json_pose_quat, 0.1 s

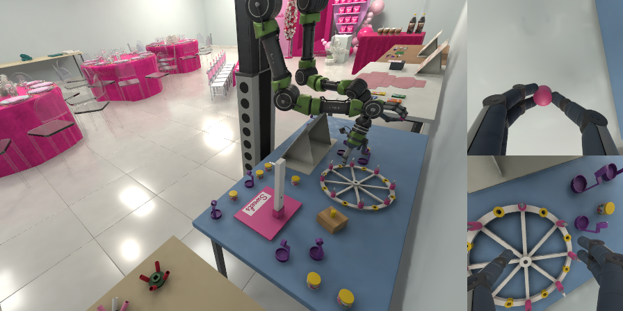R 493 -114 125, -2 29 -96, 29 92 27, 100, tips 0 -59 145, 12 58 147, -12 58 146. L 610 100 262, 98 -4 -20, -16 44 -88, 17, tips 0 16 144, 12 -19 146, -12 -18 146. Base. Camera 661 -1090 740, -57 61 -55, 76 64 -9
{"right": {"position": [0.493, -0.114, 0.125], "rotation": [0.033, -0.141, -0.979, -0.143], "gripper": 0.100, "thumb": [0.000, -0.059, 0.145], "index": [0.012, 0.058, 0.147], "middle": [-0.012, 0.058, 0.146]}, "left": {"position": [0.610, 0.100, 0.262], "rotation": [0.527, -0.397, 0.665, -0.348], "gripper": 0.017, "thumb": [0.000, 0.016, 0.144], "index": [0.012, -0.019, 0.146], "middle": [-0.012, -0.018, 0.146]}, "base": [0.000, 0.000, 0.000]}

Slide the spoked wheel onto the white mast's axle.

{"right": {"position": [0.530, -0.143, 0.106], "rotation": [0.007, -0.048, -0.998, -0.043], "gripper": 0.101, "thumb": [0.000, -0.060, 0.145]}, "left": {"position": [0.610, 0.099, 0.262], "gripper": 0.002, "thumb": [0.000, -0.002, 0.137], "index": [0.012, -0.001, 0.139], "middle": [-0.012, -0.001, 0.139]}}
